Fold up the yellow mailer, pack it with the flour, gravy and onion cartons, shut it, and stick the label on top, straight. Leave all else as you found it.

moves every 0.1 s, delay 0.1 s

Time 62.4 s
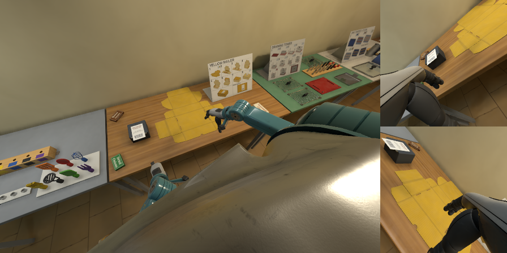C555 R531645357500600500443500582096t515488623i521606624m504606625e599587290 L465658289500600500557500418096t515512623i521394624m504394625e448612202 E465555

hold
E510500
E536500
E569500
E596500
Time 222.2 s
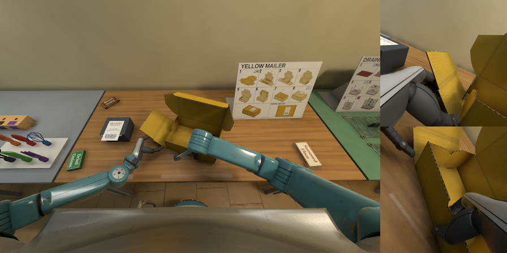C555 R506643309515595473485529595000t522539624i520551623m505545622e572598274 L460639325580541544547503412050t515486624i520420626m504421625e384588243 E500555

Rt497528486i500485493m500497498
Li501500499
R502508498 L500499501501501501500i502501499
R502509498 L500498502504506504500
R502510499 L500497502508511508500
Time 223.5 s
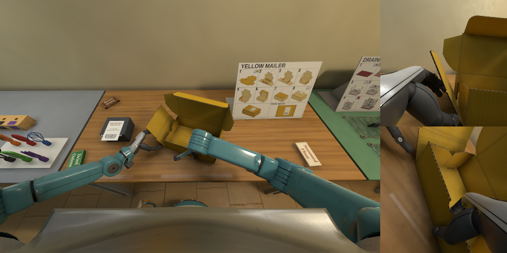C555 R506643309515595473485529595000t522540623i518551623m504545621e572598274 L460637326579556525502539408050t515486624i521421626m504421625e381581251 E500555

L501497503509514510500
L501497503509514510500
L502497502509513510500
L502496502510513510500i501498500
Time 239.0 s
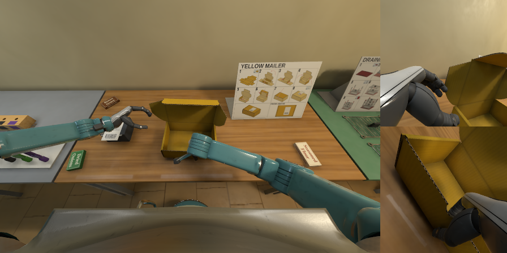C555 R506644308515596477485525596000t518537624i517548622m505547622e572599274 L449612340589545500492516402050t515486624i521421625m504421625e374557266 E500555

L505496516489487491500
L510496514490487492500
L518498505494491495500
L523500494498496498500
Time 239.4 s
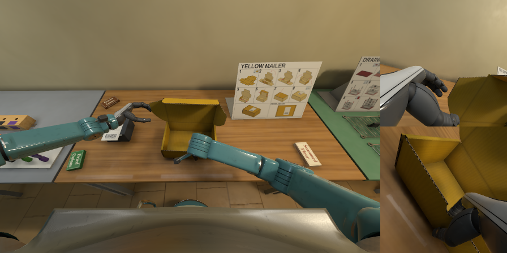C555 R506644308515596477485525595000t518537624i517548622m505547622e572598274 L452610346593535511511502401050t515486624i521421625m504421625e375560265 E500555

L516501487
L505501485500498500500
L499501485
L500501485500498500500
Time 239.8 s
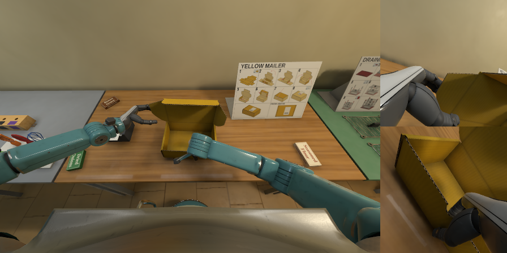C555 R506644308515596477485525595000t518537624i517548622m505547622e572599274 L458610341593534514515500401050t515486624i521421625m504420625e376570257 E500555

L504501485500498500500m500501500
L507502484500497500500e512532467
L509502484500497499500e518534465
L511503484500496499500i500501500m500503500e522533466
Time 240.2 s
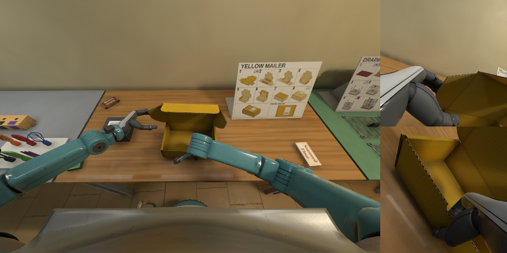C555 R506644308515596477485525595000t518537624i517548622m505547622e572598274 L459610334592535517518500402051t515486624i521420625m504419625e378580245 E500555

L516502484500495500500i500502500e528534467
L520502486500493500500m501503500
L523501488500492499500i500503500m501503500
L525501490500492499500
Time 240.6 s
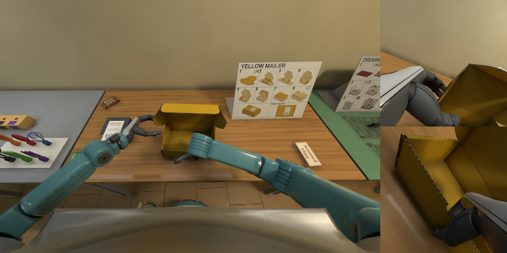C555 R506644308515596477485525595000t518537624i517548622m505547622e572598274 L465611327590535526528500404051t515486624i521419625m504421625e395598227 E500555

L528500494500491500500i500504500m500501500
L531499498500491500500i500506500m500499500
L531497504500491500500
L528497508501492500500m500498500e553513495
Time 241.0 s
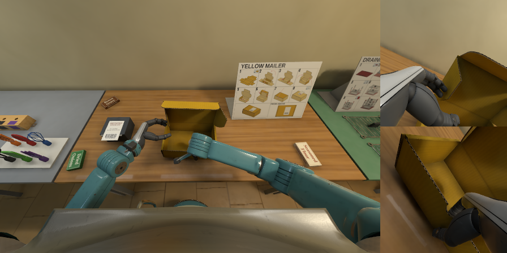C555 R506644308515596477485525596000t518537624i517548622m505547622e572598274 L476611325586535538540500409049t515486624i521421626m505422625e419609219 E500555

L519498507501495500500e532507500
L506499503500499499500e506501501
L483501494500505499500e465492500
L467502488500509500500i501499499e435481500
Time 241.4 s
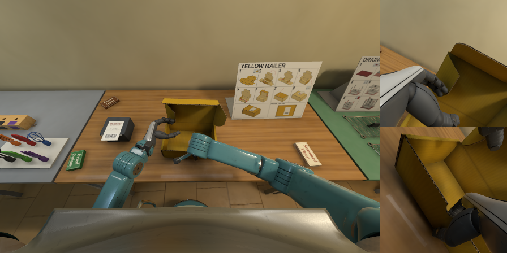C555 R505644308515596477485525595000t518537624i517548622m505547622e572598274 L480610326584534543545500411049t515486624i521424626m505420625e422609218 E500555

L473502491e449483500
Li500498500e480492501
L501500501
L501500501500501500500i500499500
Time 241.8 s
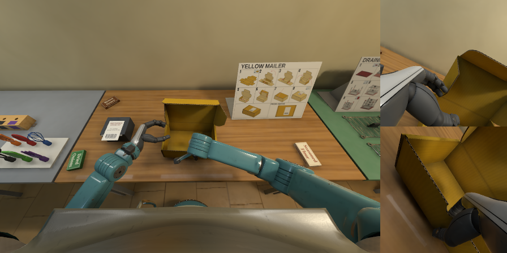C555 R506644308515596477485525596000t518537624i517548622m505547622e572598274 L472610323586534537539500408049t515486624i521422625m505420625e409605218 E500555

L500501501i500499500
hold
Rt500524490i502490495m500496498 L498501499t500503500i500496500m500497500
R503507500t500508498i501497499m500499500 L486501485t500508500i500490500m500492500
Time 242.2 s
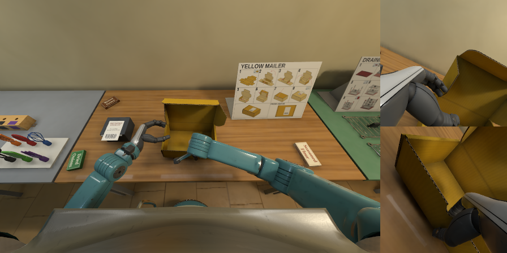C555 R506644308515596477485525596000t518537624i517548622m505547622e572599274 L472610323587534536538500408050t515486624i521421625m505420625e408604218 E500555

R503504500t500499500i500501500m500501500 L473501470t500514500i500483500m500487500
R503502500t500499500i499501500m500502500 L469501468501504505500t500515500i500484500m500486500
R503500500t500499500i499502500m500502500 L474501474502508510500i500492500
R502499501t500498500i499502500m500502500 L481500485502511513500i500499500
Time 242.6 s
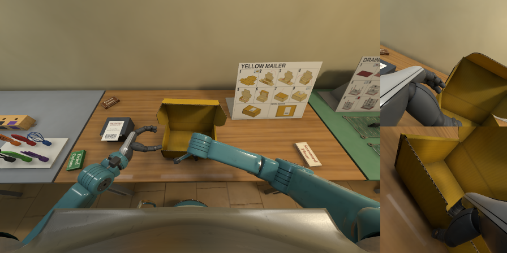C555 R506644308516596476485526595000t519535624i517550623m504548623e572598274 L463611312586537535537502407077t515498625i521404625m505408626e397595208 E500555

R501495501t499495500i500507501m500508501 L486500492502512514500
R501481503t498488500i500516502m500515502 L490501497503512514500
R500466506t497484500i502520502m500519502 L491501498503512514500
R501459507t498483500i502520501m500520501 L492501499503512514500
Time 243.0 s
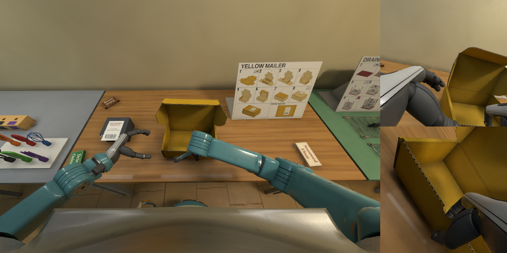C555 R507638308516596475486527595020t517527624i517562624m504560624e572597276 L456611307581554521517512402085t515504624i521403625m505403625e377578216 E500555

R505459505t498483500i501520501m500519501e500488516 L493500499503512514500
R520464496t499483500i502520501m500518501 L493501499503511514500
R536471488500499500500t500483500i502519500m500520500 L493500499503511515500
R546479485501495502500m500515500 L493500498503512515500
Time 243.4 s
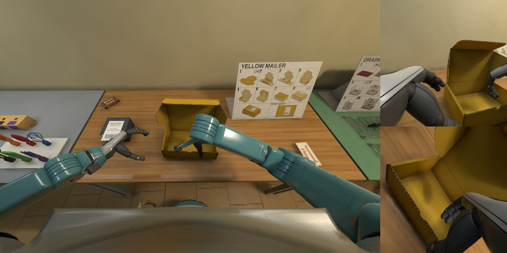C555 R512622308516596476485527595066t515505625i519588626m504584626e578593279 L452612306571570511497518402085t515504624i521403625m505403625e369565226 E500555

R549485487503489504500t500494500 L493501498502512514500
R546492492504485505500 L493501498502511514500
R541497495505483506500 L493501498503511514500
R538499496505483506500 L492501498503512515500
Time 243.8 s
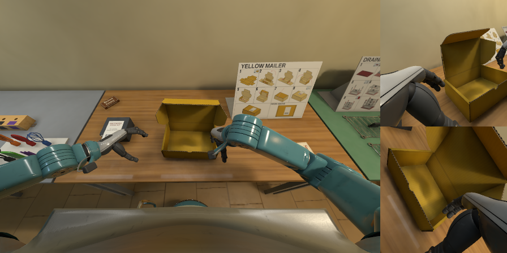C555 R531616304513598483468520592085t515497625i521597625m504596626e603587268 L448613305556583503477519405085t515504624i521403625m505403625e365554234 E500555

R537499497505483506500 L492501498503512515500
R537498497505482507500 L493501498503512514500
R537498497505482507500 L494502498502512514500
R537499497505482507500 L494501498502511514500
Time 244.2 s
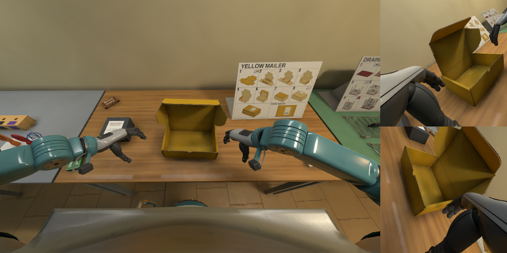C555 R547616303507600494443509582085t515497625i521597625m504596626e625569251 L444614304537593498457516411085t515504624i521403625m505403625e365551238 E500555

R534499498504484507500 L494501497503511514500
R522498500503491505500 L493502497503512515500
R508499501502497502500 L493502498503512515500
L493502498503512514500
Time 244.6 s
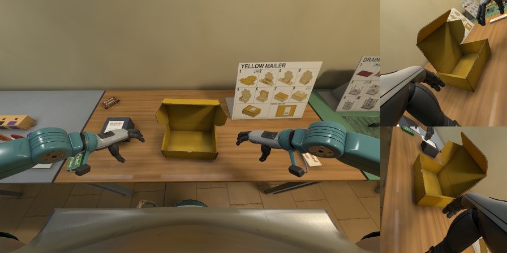C555 R558615303500600500429500570085t515497625i521597625m504596626e632553243 L441614303516599498440508421085t515504624i521403625m505403625e365552239 E500555

L494501498503511513500
L496501498501506509500
hold
hold
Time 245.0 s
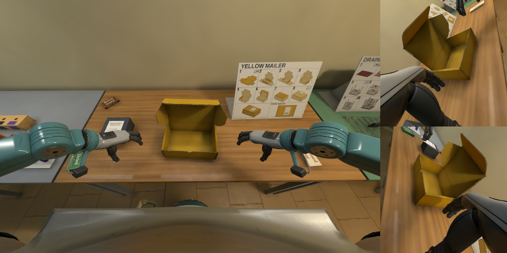C555 R558615303500600500429500570085t515497625i521597625m504596626e632553243 L438615302500600500430500429085t515504624i521403625m505403625e366553241 E500555

hold
R522501501500493500500m500501500
R544501503500486499500
R555500505501484499500
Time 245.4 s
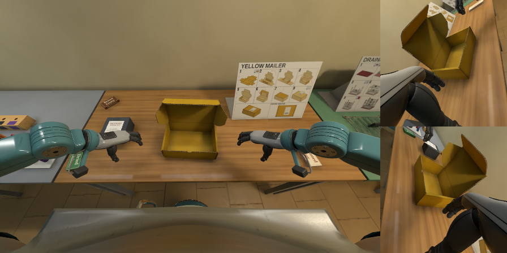C555 R561615303500600500426500567085t515497625i521597625m504597626e633550242 L438615302500600499430500429085t515504624i521403625m505403625e366553240 E500555

R554500506502484500500
R554500506502484500500
R554500506502484499500
R553500505502484499500
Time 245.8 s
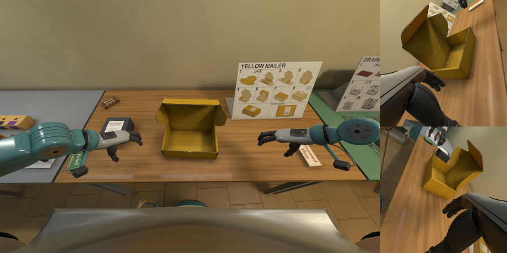C555 R587616306501600502411500546086t515497625i521597625m504597626e635536237 L438615302500600499430500428085t515504624i521403625m505403625e366553241 E500555

R552500505502483500500
R552500505502483500500
R553500505501483499500
R553500505501483498500
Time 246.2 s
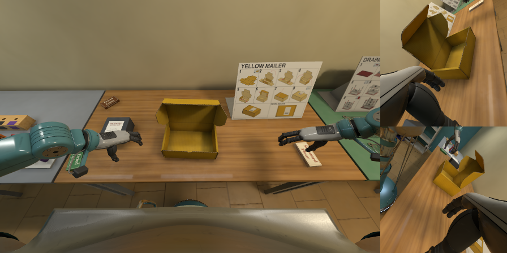C555 R607615308500600505404498526086t515497625i521597625m504597626e635538238 L438615302500600499430500428085t515504624i521403625m505403625e366553241 E500555

R553502505501484498500
R553505505501484498500
R550512504501485498500
R534527503500489499500
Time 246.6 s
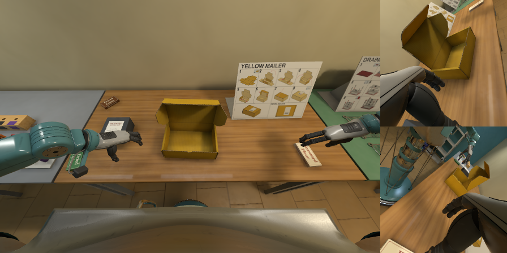C555 R633616311499600508400499500086t515497625i521597625m504597626e631554250 L438615302500600499430500428085t515504624i521403625m505403625e366553241 E500555

R518539502500494499500
R507530501499497498500
hold
hold
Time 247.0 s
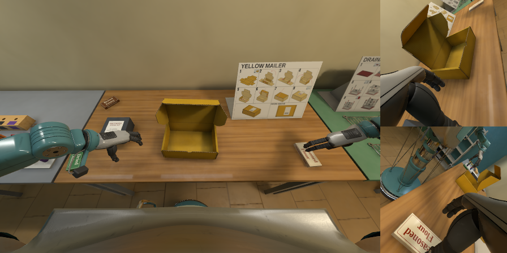C555 R640628311498600508400499492086t515497625i521597625m504597626e625561259 L438615302500600499430500428085t515504624i521403625m505403625e366553240 E500555

R500501500500500499500
R500501500
hold
R500503500
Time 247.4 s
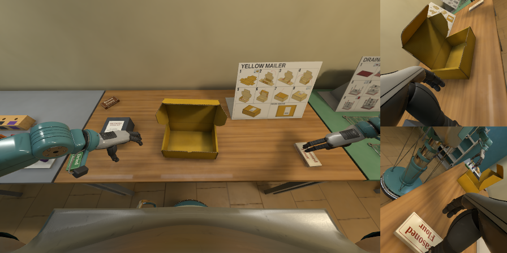C555 R640628311499600508400500492086t515497625i521597625m504597626e625561259 L438615302500600499430500428085t515504624i521403625m505403625e366553241 E500555

R500516500
R500529500500501500500
R500530501
R501525501
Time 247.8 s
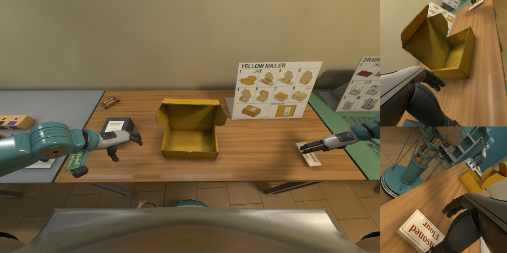C555 R640636311499600508400500493086t515497625i521597625m504597626e621565264 L438615302500600499430500428085t515504624i521403625m505403625e366553241 E500555

R500519500
R499512500
R500505500
hold
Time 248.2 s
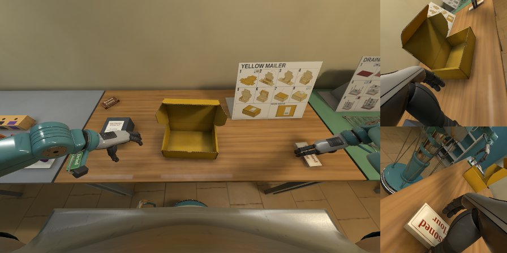C555 R640643311499600508400500493086t515497625i521597625m504597626e616567272 L438615302500600499430500428085t515504624i521403625m505403625e366553240 E500555

hold
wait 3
R500501500t500499500i501499500
R500503500t500504500i501495500m500496500
R500504500500500499500t500504500i500495500e495500506
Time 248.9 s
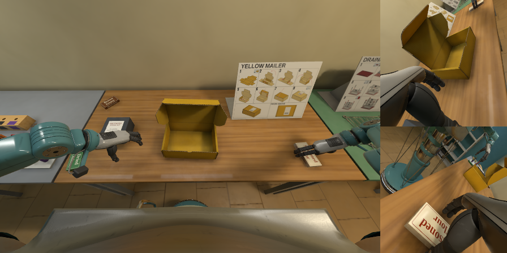C555 R640643311499600508400500493086t515496625i521596625m504597626e615567273 L438615302500600499430500428085t515504624i521403625m505403625e366553241 E500555

Ri500495500m500496500e496500505
Rt500503500i500494500m500495500
Rt500503500i500494500m500495500
Rt500503500i500494500m500495500
